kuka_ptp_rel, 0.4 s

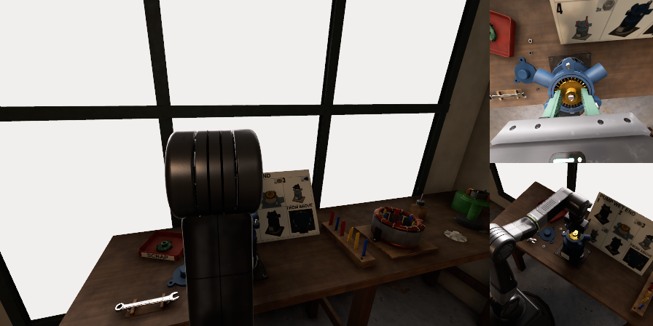R joints -2 18 75 0 86 -5, 509 -50 970, 0 0 -100, 13 -99 0, 37. Torso joints 264. Base. Camera -76 -9 1350, 95 -9 -30, -10 -100 0

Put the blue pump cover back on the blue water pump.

PTP_REL {A1 -0.40, A2 -0.53, A3 -2.91, A4 0.01, A5 3.48, A6 0.38}
GRIP(55.4)
